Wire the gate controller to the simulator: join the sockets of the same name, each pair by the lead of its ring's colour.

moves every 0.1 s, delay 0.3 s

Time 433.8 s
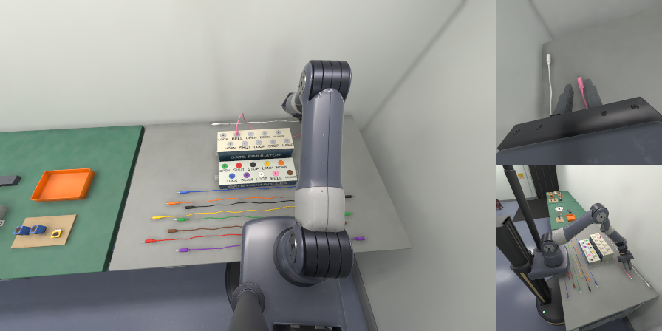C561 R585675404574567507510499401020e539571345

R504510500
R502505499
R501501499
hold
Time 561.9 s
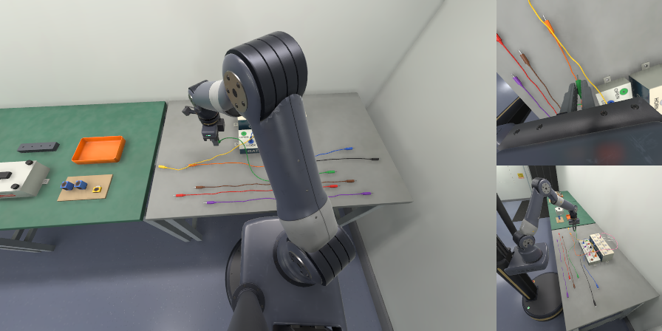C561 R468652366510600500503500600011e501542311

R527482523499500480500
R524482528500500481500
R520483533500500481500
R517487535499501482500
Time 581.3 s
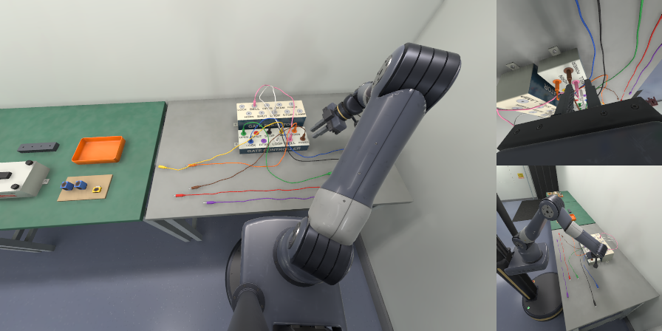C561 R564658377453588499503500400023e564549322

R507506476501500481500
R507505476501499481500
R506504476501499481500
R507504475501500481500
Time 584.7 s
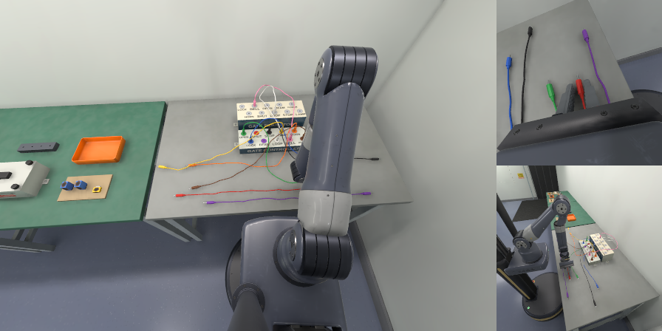C561 R586682330574567505506500400020e543559337

R501503501
hold
hold
hold
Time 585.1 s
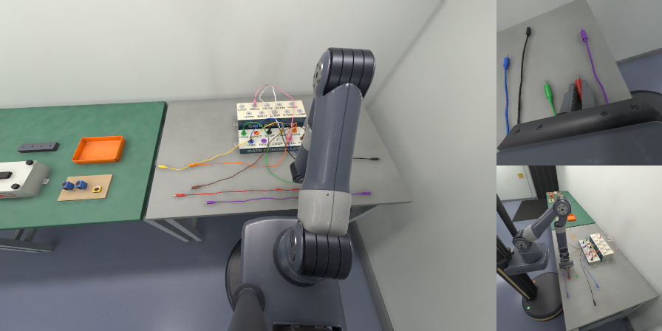C561 R586682330575566504506499400011e543559338

R501489503
R498476504500500503500
R488470504500503507500
R477471507500505511500
R469478511500507514500
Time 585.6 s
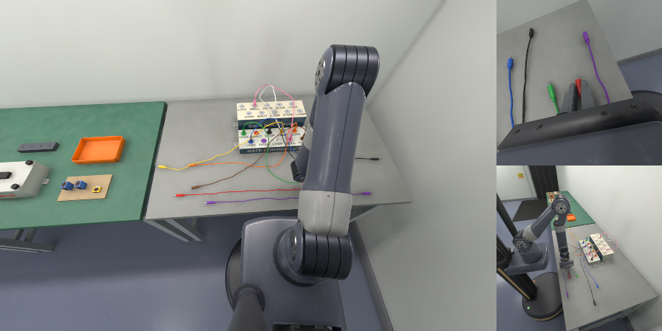C561 R585677331574568504506500400010e542553333

R465485514500508517500
R465489515500508518500
R465489516501507517500
R465489517502507517500
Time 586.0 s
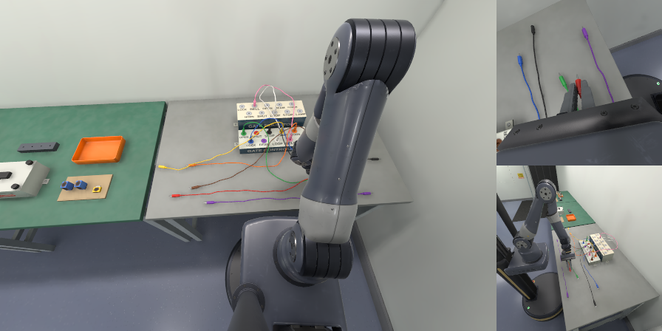C561 R573667336559581498496500400010e537538317

R465488518502508518500
R466488518503508518500
R466488519503508517500
R466488519503508517500
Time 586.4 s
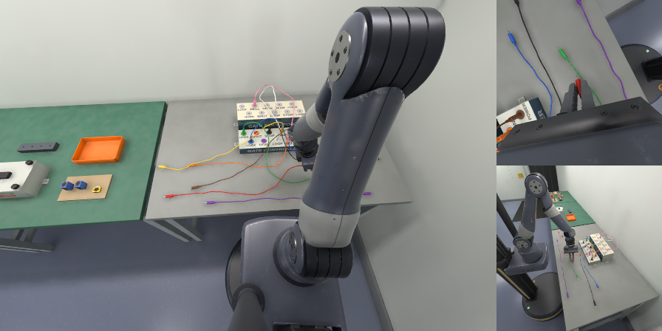C561 R558662343536593494485500401010e536532308

R467487519504508517500
R467486520505508517500
R468486521505508517500
R468487522505508516500
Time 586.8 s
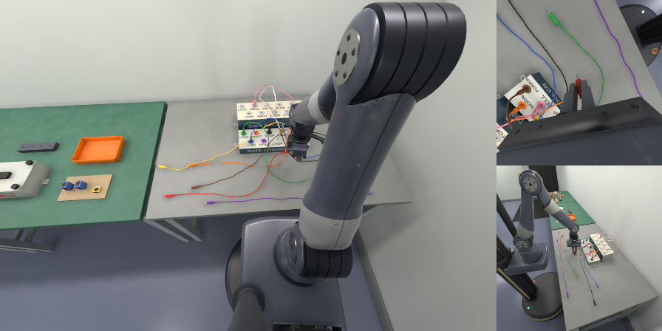C561 R543657352511599497473500404010e535530303

R469487522506508516500
R470486523507508516500
R471485525507508516500
R472485526508508516500
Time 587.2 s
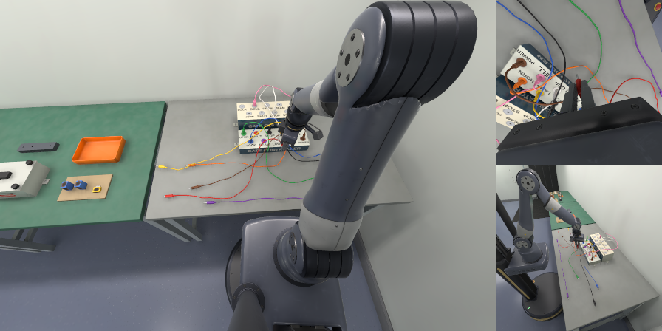C561 R528651362487599505462500408010e535529302

R474485528508508516500
R477484530508507515500
R479484534509507515500
R481485536510508515500
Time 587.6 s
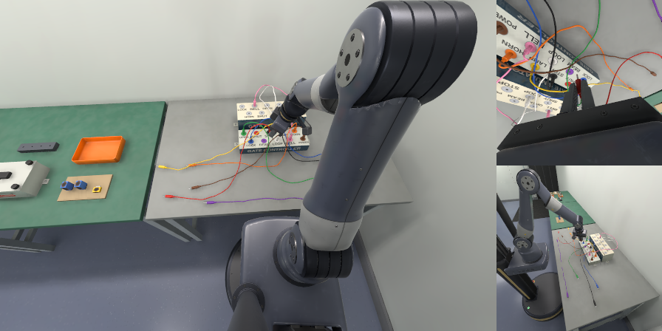C561 R516644374466592519450500413010e535529303

R484490536509508514500
R489509528507506510500
R494529516504503506500
R498540506
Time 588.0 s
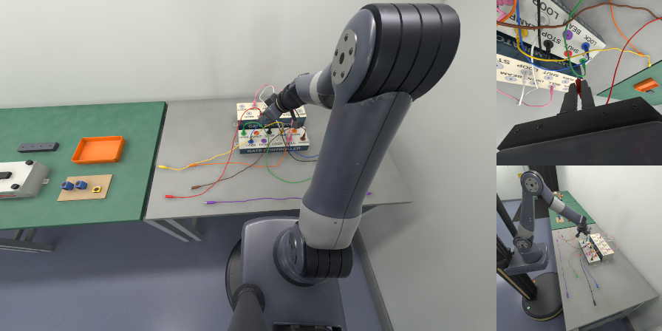C561 R507638389451579536441500419010e535532308

R500542501501501501500
R500536499
R500527499
R500517499
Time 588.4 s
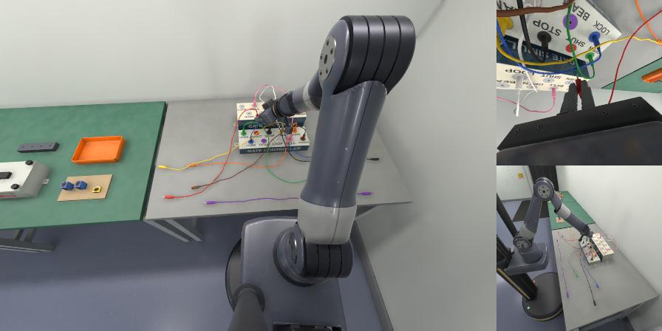C561 R505651394448575540439500421010e535538317

R501510499
R501505498
R500503499
R500501499
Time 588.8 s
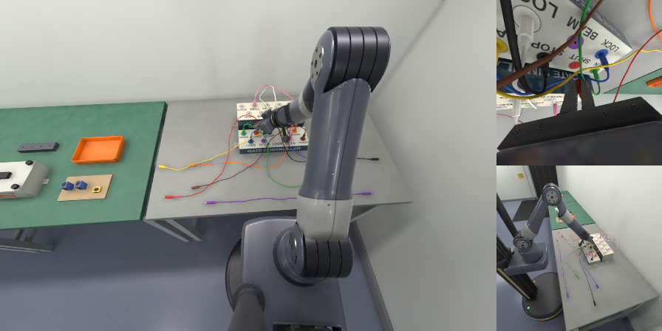C561 R505662394448575541438500421010e535545326

hold
hold
hold
R501505499
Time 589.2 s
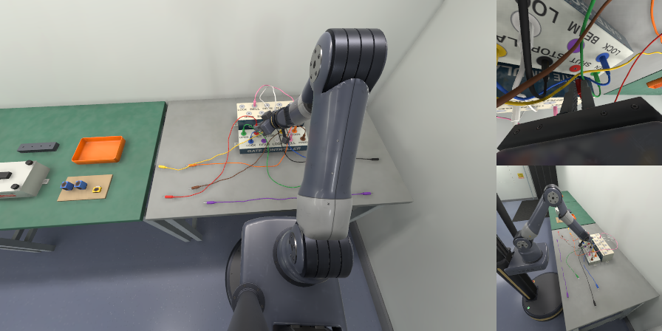C561 R505663394448575541438500421010e535546326

R501510499
R501511499
R501509499
R501505499
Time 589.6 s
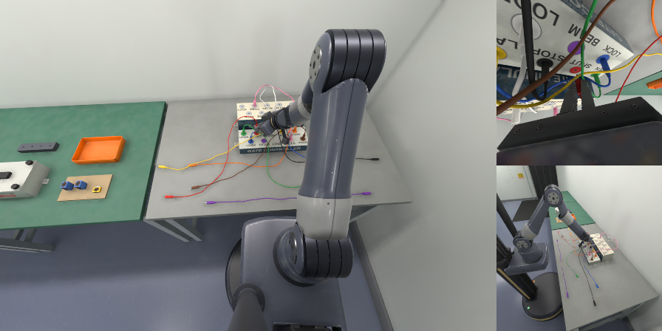C561 R506666394448575540438500421010e536547328

hold
hold
hold
R500507499
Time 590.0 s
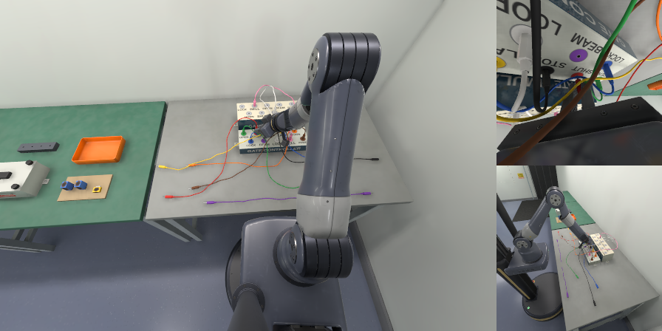C561 R506668394448575541438500421010e536549329

R500511499
R500513499
R500515499
hold
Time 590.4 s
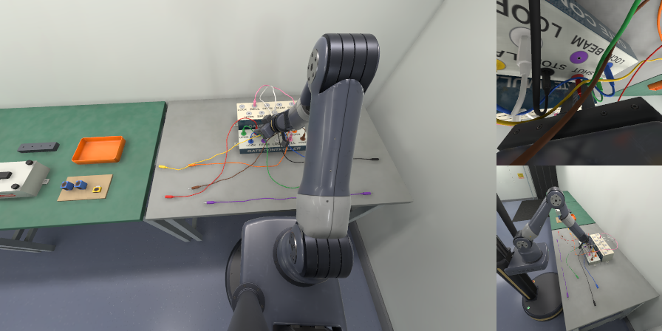C561 R506669394448575541438500421010e536549330

hold
R500507499
R500504499
R500501499
